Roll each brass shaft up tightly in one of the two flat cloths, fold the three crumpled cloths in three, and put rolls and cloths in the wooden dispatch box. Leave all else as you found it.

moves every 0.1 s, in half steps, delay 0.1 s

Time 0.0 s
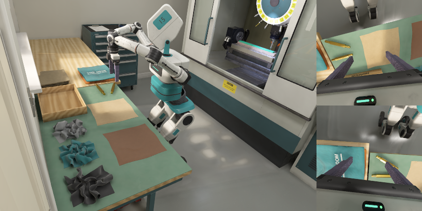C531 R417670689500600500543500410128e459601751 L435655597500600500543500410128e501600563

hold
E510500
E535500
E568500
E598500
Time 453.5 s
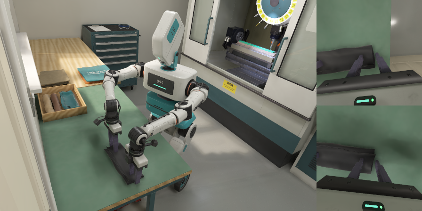C531 R454708476503600496446505584047e438637552 L487708426497600504555505416049e542640477

R503502498 L498502504
R504502495499500498495 L496500505501500502493
R504502495 L496502505
R504502495499500498494 L496502505501500502495
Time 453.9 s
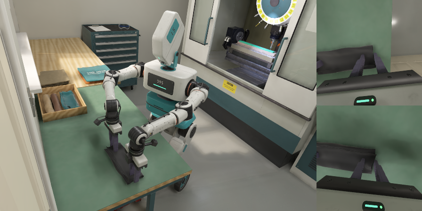C531 R455708475504600495446506584036e439637552 L487708427497600505555506416036e543640477

R504502492 L496502505503500501500
R503502493497498499494 L495502506503500501493
R503502493 L495502506
R504502492499500498493 L496502505501500502494
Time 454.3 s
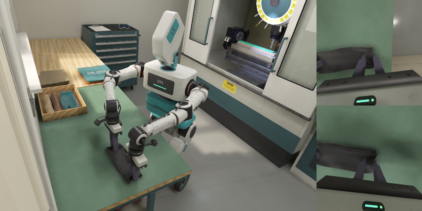C531 R455708474504600494446507584026e439638552 L486708428496600506555507417025e542640477

R505502494 L496502505
R505502494500500500494 L496502505500500500494
R504502492 L495502506
R504502492498500501493 L495502506500502500493
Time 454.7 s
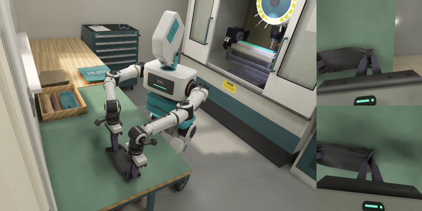C531 R456708473505600494446508584014e440638551 L486708429496600506555508417014e544640476

R504502492498500501493 L495502506501502502493
R503502493500500500495 L495502503
R503502493 L496502505
L496502505
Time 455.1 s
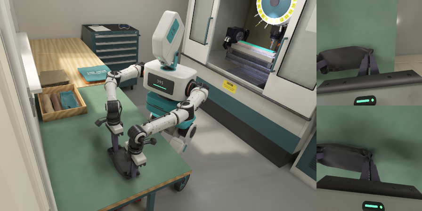C531 R457707472504600494446508584003e442638550 L485708430495600506554508416006e544639476

R502504496 L497502502
hold
L498502501
hold
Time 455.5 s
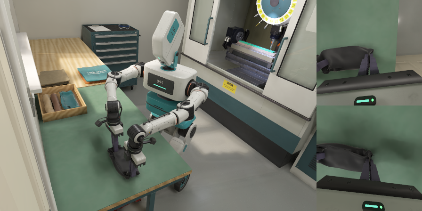C531 R457708472504600494446507584003e443638550 L484708431495600506554508416006e544639476

hold
R501502497 L500502500502498499500
R501500497 L500500500
R501498497 L498498501
R502494499 L498494501
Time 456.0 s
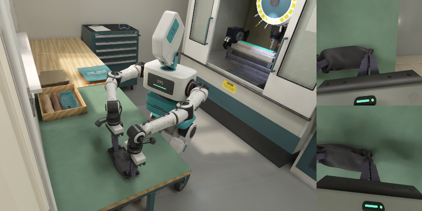C531 R457707471504600494446507584003e443638550 L484707431496600507555508417006e543639476

R500490500500498500500 L500490500
R498488501 L502488499
R500484500 L502484499498498501500e503484498
R499478503498498501500 L500478500498498501495e509480499
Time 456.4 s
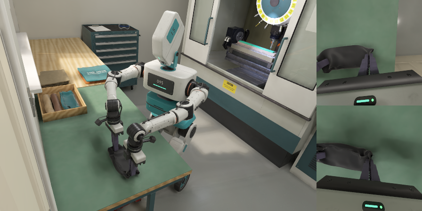C531 R457705471504600494445508583003e443637550 L484705431495600507555508417005e543639477

R499470503497498502500 L499470503498498501500e513478498
R499464503498500504500 L499464506498498504500
R498464504498500504500 L502464506498498504500
R498464504498498504500 L502464506496498505500
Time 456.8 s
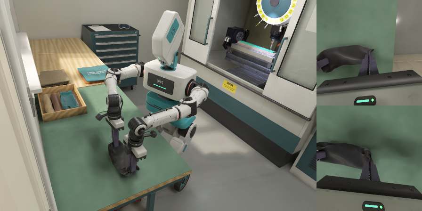C531 R457698472502600492444508583003e442633551 L484698432493600505556508418004e547633476

R494460509498496504500 L499460513496498505500
R492458513496496505500 L496456519497496507500
R488458518496494505500 L495458528498492504500
R483462524498490504500 L494460533498490504500
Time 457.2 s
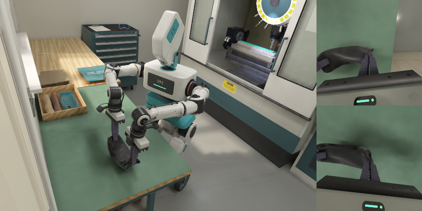C531 R456689474499599489442508581003e439628554 L484689435489599502558508419004e554628474

R479464529498488504500 L494464538498490504500
R479468529497490502500 L494468541498490504500e524472503
R477472530498490501500 L492472542498488504500
R477474530499488503500 L491474543499488503500
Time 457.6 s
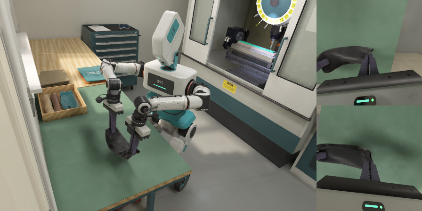C531 R451682480497599486435509576003e432623560 L482681444486599498564507424004e560622474

R481478525499490503500 L493478536499490503500
R485482520499492503500 L495484528499492503500
R490488514498494501500 L496488519
R494494509 L496492512500498500500
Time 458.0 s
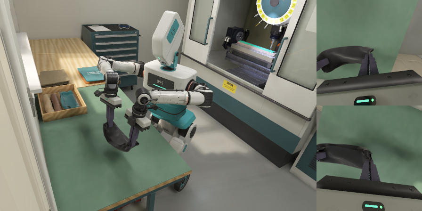C531 R447677486496599485430508571003e427620566 L481677451484599496569508428004e563618475

R496498505 L499498506
hold
hold
hold
hold
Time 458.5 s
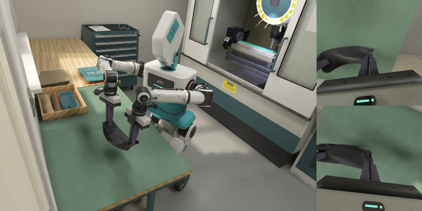C531 R447676487496599485429508570003e426620568 L481676452484599496570508429004e563618475

L500500500500498500500 B500500494
B500500482
B501500470
L497500502 B502500459
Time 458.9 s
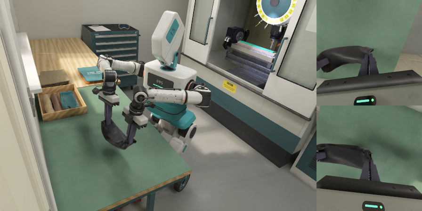C531 R443676490495599485432508573003e426620570 L476676454484599496568508427004e560618474

R498500501 B502500449
R498500501 L498500501 B502500440
R499500501 L499500501 B502500433
B502500429
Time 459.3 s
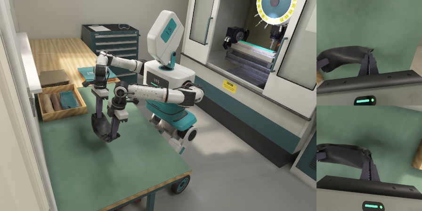C531 R426676506493599486445508583003e423620587 L452676466484599499555508417004e541618472

L499500501500502500500 B502500426
B503500426
R499500502502500501500 B503500427
B502499431
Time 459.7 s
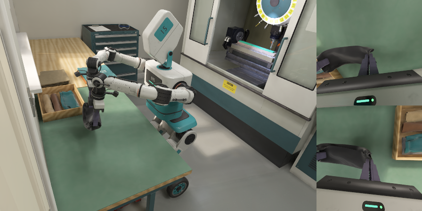C531 R409676533490599488466508594003e424620612 L425676488484599503533508406004e513618473

B502499437
B502500445
R501500498 L501500498 B502500453
L501500496 B501500464
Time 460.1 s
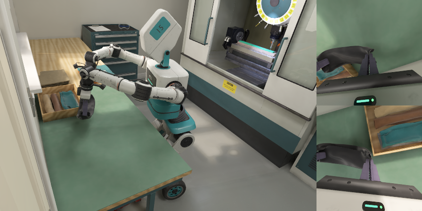C531 R399676557488599490484508598003e429620633 L407676510485599505515508401004e489618479

R501500498 B500500476
B500500488
R503500497 L501500496
R501500498
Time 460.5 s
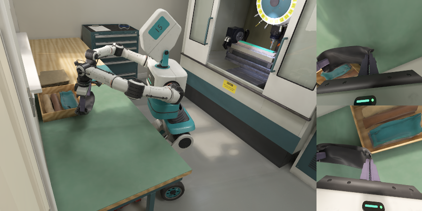C531 R397676566487599491490508599003e433620641 L402676518485599507509508401004e480618483

hold
hold
hold
hold
R495500503 L497500503
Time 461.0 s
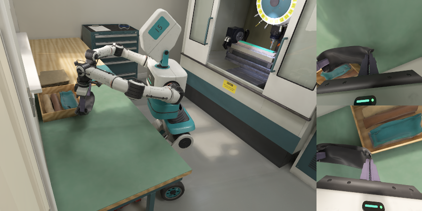C531 R397676565487599491490508599003e433620641 L402676517485599507509508401004e480618483

R489500509501498502500 L495498509499498502500
R480498517501494502500 L491498518501494504500
R472496523501492504500 L486498525501490504500
R464498531502490507500 L482498534501488504500
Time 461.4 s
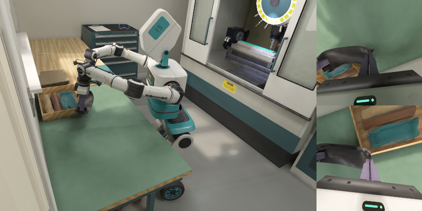C531 R394676568486599491487507599003e433620642 L400676520483598506512509401004e479618484

R455498539502488507500 L476496541502488507500
R450498542502486507500 L474496545502486507500
R450498542502486507500 L474498547502486507500
R450498544502488507500 L473500548502488507500e484492533
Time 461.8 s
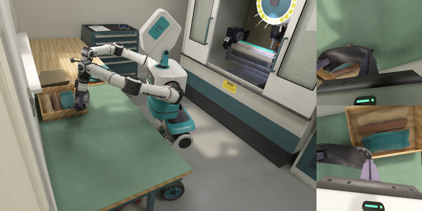C531 R384676577482598491477504597003e432621647 L395675530479598506522510403004e476617489

R452498544502488507500 L471500548502488507500
R454500543500488506500 L472498546502488507500
R454500543500490506500 L472500546503490505500
R454500543501490504500 L471502548503490505500
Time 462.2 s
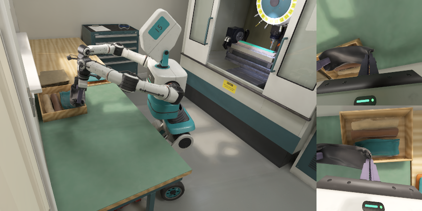C531 R373675586478597490468502595003e432622652 L389675540474596505530513406004e471616497

R454502543501490504500 L471502548501490504500
R455504541501490504500 L471502548500490506500
R457502542501490504500 L471502550503490505500
R456502543501492504500 L470504547503490505500e484504556
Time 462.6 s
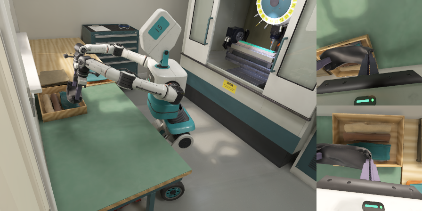C531 R363676596477597489460501592003e432625655 L383676551470595504537515408004e467617508

R456506543501492504500 L472506546501490504500e485504558
R462508537501492502500 L476506541501492504500
R469508528501492502500 L480510532501494502500
R475514520 L484512525501494502500
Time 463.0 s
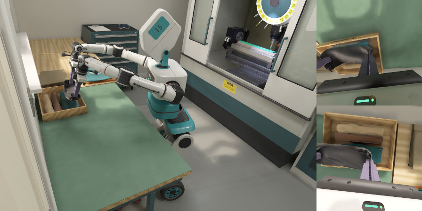C531 R354677605476596488454500589003e431627655 L377677561468595503543517411004e463619520

R478518519500496500500 L488518521502494501500
R483522516500496500500 L491522518500496500500
R486524513500496500500 L492524514500496500500
R489520509 L493522508
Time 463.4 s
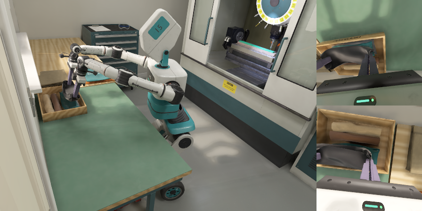C531 R350682608476596487451500587003e431629654 L374682565468595502546518413004e462623527

R492518506500498500500 L496518505
R497512503 L499512504500498500500
R499508502 L499508504
hold
